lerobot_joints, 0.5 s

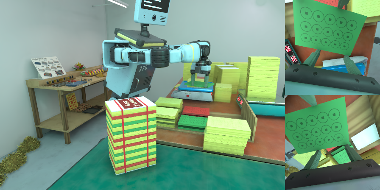R joints 110 10 -84 81 -94 97 -14, 513 -7 211, 0 -4 -100, 100 -10 1, 76. L joints 118 32 -95 104 -86 89 -23, 470 124 212, 0 2 -100, -100 9 0, 75. Torso joints 447. Base. Camera 877 -1117 464, -57 78 -27, 81 59 -2
{"right_j1.pos": 109.6, "right_j2.pos": 9.7, "right_j3.pos": -84.2, "right_j4.pos": 80.9, "right_j5.pos": -93.9, "right_j6.pos": 97.0, "right_j7.pos": -13.5, "right_grip.pos": 69, "left_j1.pos": 117.8, "left_j2.pos": 31.8, "left_j3.pos": -94.7, "left_j4.pos": 104.3, "left_j5.pos": -85.8, "left_j6.pos": 88.5, "left_j7.pos": -23.3, "left_grip.pos": 69, "t1.pos": 447.2, "forward.pos": 0.0, "left.pos": 0.0, "turn_left.pos": 0.0}

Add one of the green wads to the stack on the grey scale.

{"right_j1.pos": 109.9, "right_j2.pos": 8.4, "right_j3.pos": -83.8, "right_j4.pos": 80.3, "right_j5.pos": -93.4, "right_j6.pos": 97.1, "right_j7.pos": -12.4, "right_grip.pos": 69, "left_j1.pos": 118.4, "left_j2.pos": 33.0, "left_j3.pos": -94.7, "left_j4.pos": 105.3, "left_j5.pos": -85.2, "left_j6.pos": 88.6, "left_j7.pos": -24.3, "left_grip.pos": 69, "t1.pos": 447.7, "forward.pos": 0.0, "left.pos": 0.0, "turn_left.pos": 0.0}
